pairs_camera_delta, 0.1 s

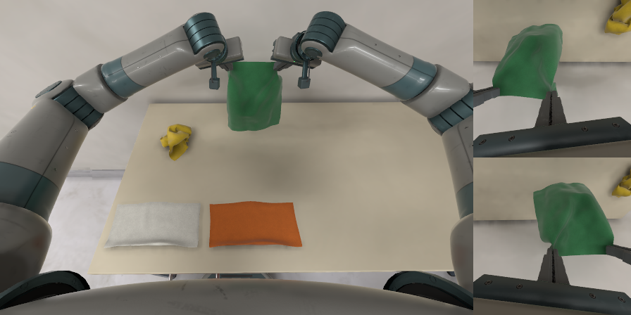R 142 -311 668, -15 -20 97, -98 -12 -18, 2. L -27 -310 666, 16 -21 96, -97 13 19, 2. Base. Head 0 55. Camera 1490, 0 -57 -82

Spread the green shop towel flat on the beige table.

R: position x=+1 y=-46 z=+38 rotation rx=+0.1 ry=+0.1 rz=+0.2 grip=-2 | L: position x=-1 y=-47 z=+39 rotation rx=-0.1 ry=+0.4 rz=-0.3 grip=-2 | base forward=+0 left=+0 turn_left=+0.0
